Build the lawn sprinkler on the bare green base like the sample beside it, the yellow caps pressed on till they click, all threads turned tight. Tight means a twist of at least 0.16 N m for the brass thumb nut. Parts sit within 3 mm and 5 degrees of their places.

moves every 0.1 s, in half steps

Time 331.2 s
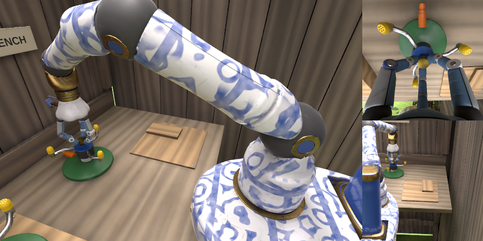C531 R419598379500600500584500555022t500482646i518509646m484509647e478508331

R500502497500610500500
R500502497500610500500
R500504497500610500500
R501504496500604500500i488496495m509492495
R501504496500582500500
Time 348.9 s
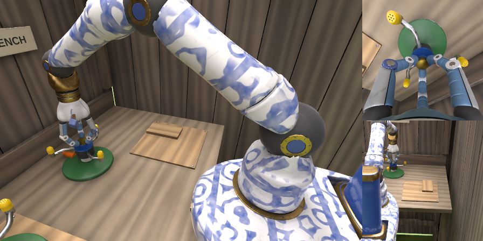C531 R419599379500600500402500517022t500481646i516509646m483510646e485502348

R501500498500610500500
R500500497500610500500
R501500498500610500500
R501500498500608500500
R500500497500608500500
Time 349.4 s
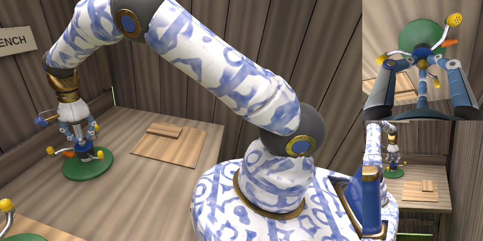C531 R419599379500600500464500593022t500482646i516510646m483510646e482504340

R500500497500610500500i491493495m510492495
R501500496500610500500
R501500496500610500500
R503500497500610500500
R501500498500610500500
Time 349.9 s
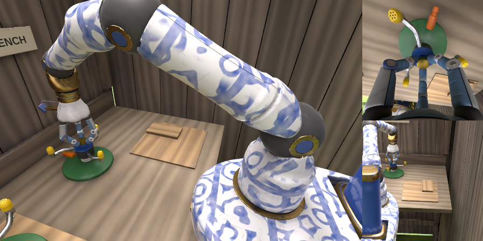C531 R419599379500600501562500578022t500482646i518509646m484510646e480506334

R501500496498610499500e487520474
R501500496498608499500i489494495m508492496
R500502497500608500500
R500500497501610498500
R503500497501610498500i488496495m507492496
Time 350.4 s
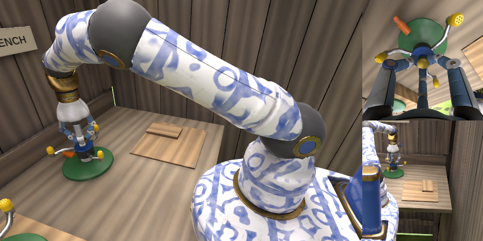C531 R418599379500600500599500487022t500481646i519508646m485509646e477511329

R500502497500604500500
R503502497500584500500
R503502497500556500500
R500502497498528499500
R501500498498510499500
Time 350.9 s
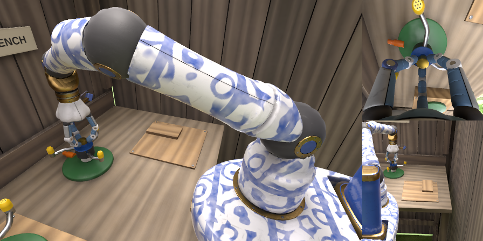C531 R418599379500600500577500436023t500480646i518508646m484508646e475514326

Ri487497494m506495496
R503502497
hold
R500498500500500500500
Ri489496495
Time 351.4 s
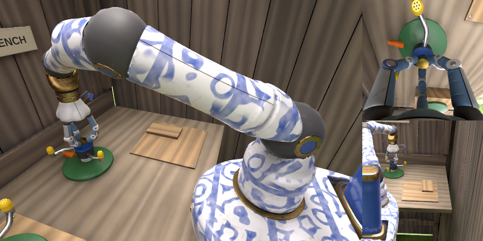C531 R418599380500600500576500435023t500481646i517509646m483508645e475514326

hold
hold
R500500500500500500500
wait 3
Rm508495497
R501500496500500500500t500504499i495497498m504498499
R502500494498502499500t500499500i501500500m500499500e496508492
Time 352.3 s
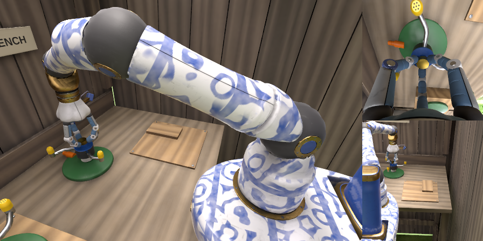C531 R418599379499600500576501435023t500481646i518509646m483508646e475514326

R501502496500498497500i501501500m499500500
R500502497501490498500t500499500i501502500m498501500
R501500498500472500500t500499500i501502500m497502500
R503500500500450500500
R502500501500422500500t500499499
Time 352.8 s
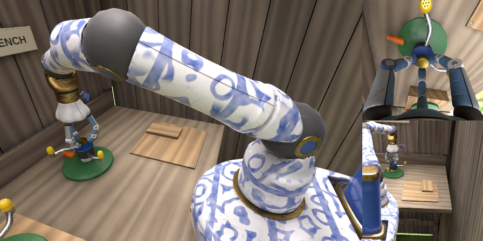C531 R419599379500600500587500451029t500477647i520511646m481509646e475514325

R500500500498400499500
R500498500500392500500
R500498500499390502500
R500498500500390500500
R500500500500390500500i499499499e507488516
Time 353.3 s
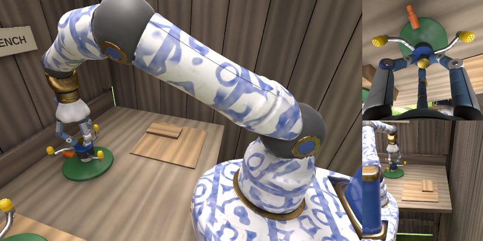C531 R419599379500600500589500546030t500477646i521512647m480510646e478509331

R500500500500390500500
R502500501500388500500
R500498503500388500500
R500498500498390499500
R500500500498390499500m500501500
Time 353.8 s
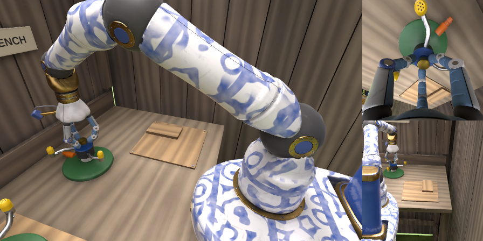C531 R419599379500600501505499600030t500477646i520511646m480510646e481505336

R500498500499390502500t500499500i501501500m499501500
R502498501499390502500
R502500501500390500500m500501500
R499500502500390500500e506496518
R500500500500390500500t500500501i500500501
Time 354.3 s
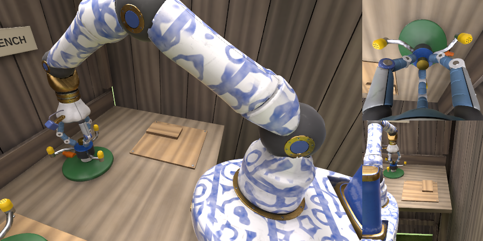C531 R419599379499600500416499555032t500476646i521512646m480511646e483503343

R500500500500388500500m499501501
R502498501500388500500
R500498500500390500500
R500500500500390500500
R500500500501390498500
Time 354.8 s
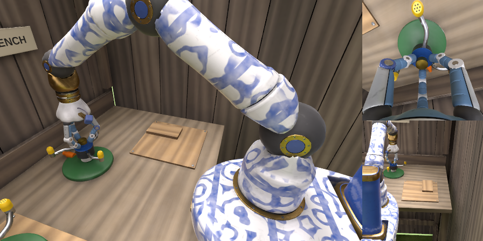C531 R419599379499600500411499455033t500476647i521512647m479512647e486502350

R500498500501390498500
R500498500500390500500
R502500501500390500500
R502500501500390500500
R500500500498390499500
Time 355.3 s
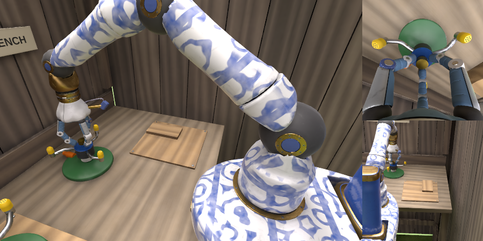C531 R419599379500600500494500400033t500476647i521512647m479512647e489502357

R499500502500390500500
R499500502500390500500
R501500498500390500500
R501500498500394500500
R500500500500416500500
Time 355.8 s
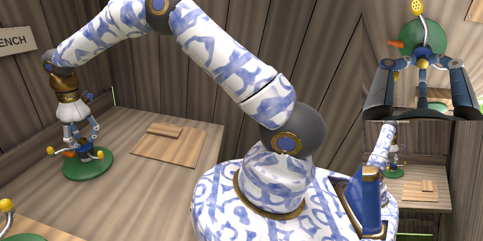C531 R419599379500600500582500443033t500476647i521512647m479512647e491503364

R500498503500444500500
R502498501500472500500
hold
R500500500
R500500500500500500500
R500500500
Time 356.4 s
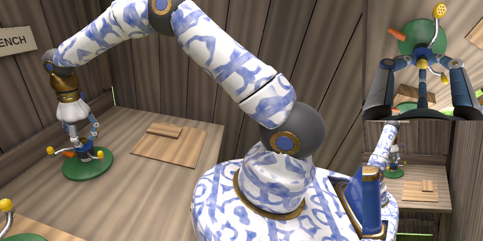C531 R419599379500600500595500467033t500476647i521512647m479512647e492504366

Rt500503500i497499500m503498500
R500500500500502500500t500506500i495498500m505497500
R500500500500506500500i495497500m505497500
R500500500500508500500t500506500i495497500m505497500
R500498500500512500500t500502499i499499499m502499499
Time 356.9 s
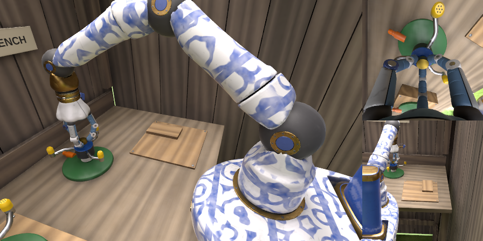C531 R419599379500600500593500463024t500480648i517510648m483510648e492504365

R500500500500528500500t500508496i491495495m509495495
R501500498500550500500t500514493i483490490m517490490
R501498498500574500500t500519490i477488486m521487486
R501498498500594500500t500518491i478489487m520487487
R500498500500602500500
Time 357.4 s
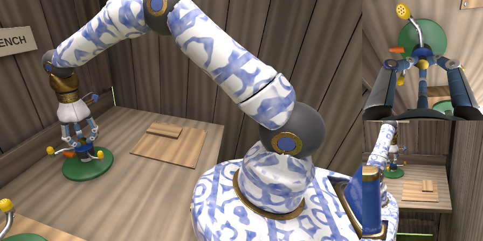C531 R419600379500600500553500415021t500482646i516508646m485509646e490503362

R501496498500604500500
R501496498500604500500
R501496498500604500500
R501496498500604500500
R501496498500604500500
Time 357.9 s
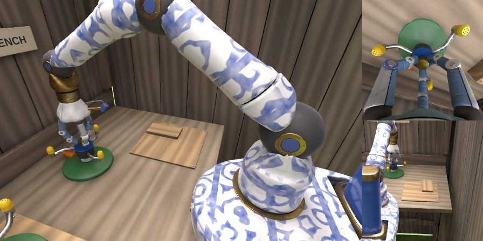C531 R419600379500600499459500409021t500481647i516508646m484509646e488502356

R501496498500604500500
R501496498500604500500
R501496498500604500500
R500498497500604500500
R500498497500604500500
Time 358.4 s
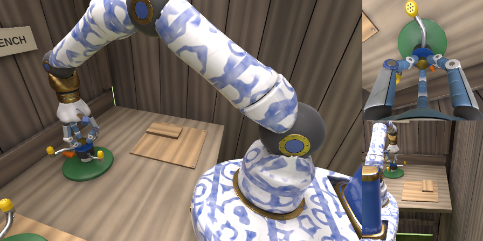C531 R419600379500600499401500484021t500482646i516509646m484509646e486502350

R501496498500604500500i479491488m520487488
R501496498501604498500
R500498497501604498500e488506467
R500498497500604500500
R500498497500604500500
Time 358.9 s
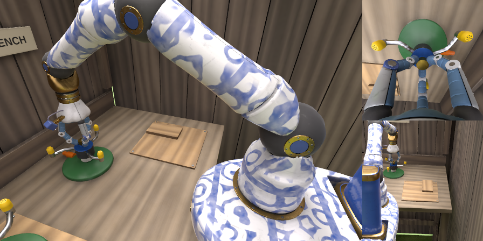C531 R418600379500600500432500573021t500482646i515510646m483509646e483503343

R501498498500604500500
R501496498502604501500
R503498497500604500500i480488488m521487487
R503498497500604500500
R503498497500604500500
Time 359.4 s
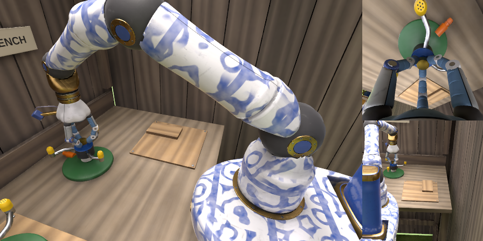C531 R418600379500600500523500597021t500483646i515510646m484510646e481505337

R503498497500600500500
R501498496500578500500
R501498496500554500500
R503498497498544499500
R503498497498542499500
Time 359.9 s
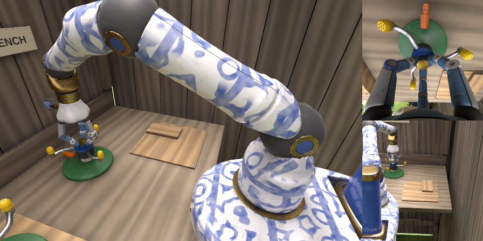C531 R418600379500600500575500566021t500483646i517509646m485510646e479508333

R501498496500540500500e494508485
R501498496500540500500
R501498496500542500500i477491487m518483488
R501498498500540500500
R501498498500530500500i475493487m516482488
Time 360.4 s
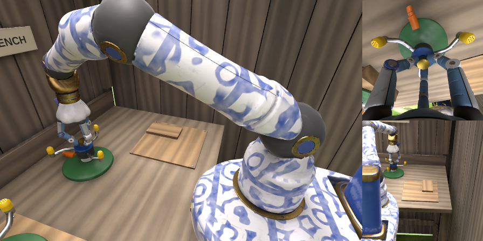C531 R419600379500600500594500534021t500483646i518507647m487512646e478509330

R500500500500496500500
Rm514481488
R501498498
Ri474493486m515481488
hold
hold
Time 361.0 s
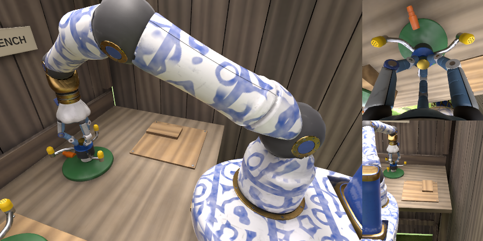C531 R419600379500600500592500538021t500483646i518509646m486511646e478509331

R501498498500506500500
R501498498500514500500
R501498498500518500500t501516492i474494487m515480488
R501498498500518500500
R501498498498512499500
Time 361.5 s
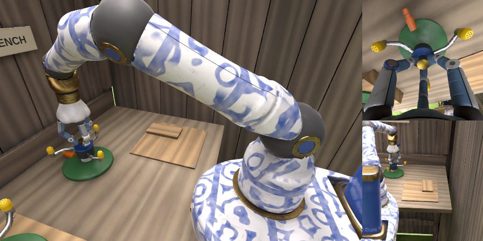C531 R418600379499600501596500527021t500483646i518508647m486511646e478510330

hold
R501500498500502500500t501516492i473495486m514479487
hold
hold
R501498498t501513494i478493489m514488491
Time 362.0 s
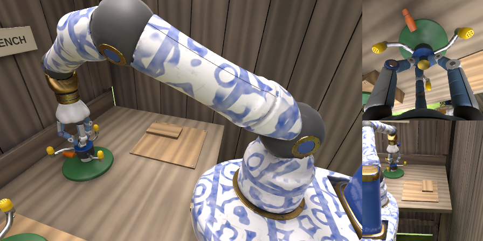C531 R418600379499600501597500525020t500485646i518510647m484497643e477510330

R503496500t500504498i491497496m506500498
R506496499t500498501i500498500m498509504
R506496499t500497501i500499500m497509504
R504496501t500497500i500499499m497508502
R502496501t500497499i500501499m497505500
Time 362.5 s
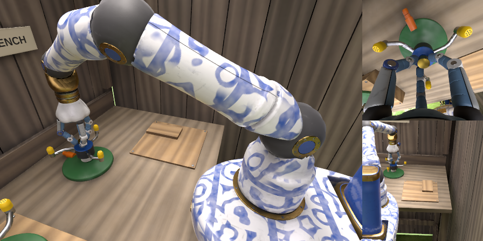C531 R418599379500600501597500525026t500480647i521510647m481504646e478510330

R502496501t500495499i503502499m497509500
R502492501t500489500i508506499m493511500
R500486500t500485501i512508500m489512501
R499476502t500484500i512509500m486510500
R496460505t500489500i508506500m490506500
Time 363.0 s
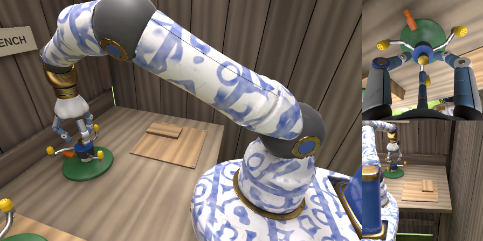C531 R418596379500600500597500525054t500465647i531517647m471517647e478508330

R492444509i504503500
R487430516
R482422519498500499500
R482424519
R485434519
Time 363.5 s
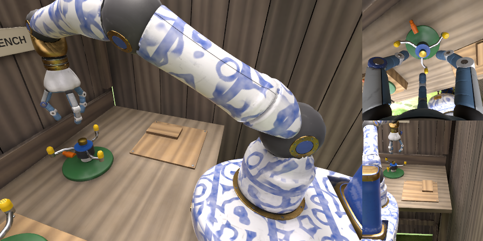C531 R414576384500600500597500525065t500459646i535520647m465520646e480506335

R489452514
R491470508
R495484503
hold
hold
hold
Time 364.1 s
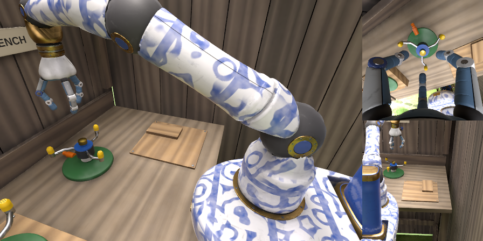C531 R412570385500600500597500525065t500459646i535520647m465520646e480508340

hold
hold
hold
R499500502
hold
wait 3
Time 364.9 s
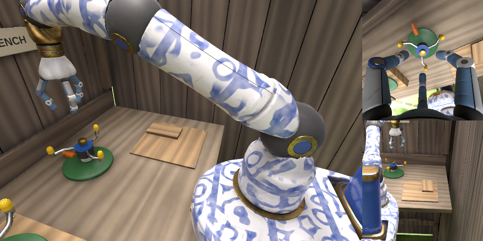C531 R412570385500600500597500525065t500459646i535520647m465520646e479508340

hold
hold
hold
hold
hold
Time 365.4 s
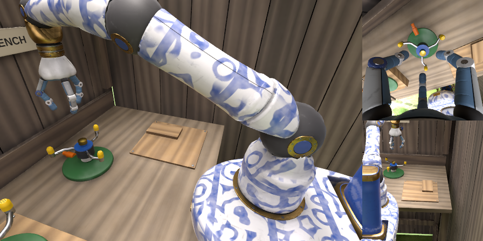C531 R412570385500600500597500525065t500459646i535520647m465520646e479508340

done
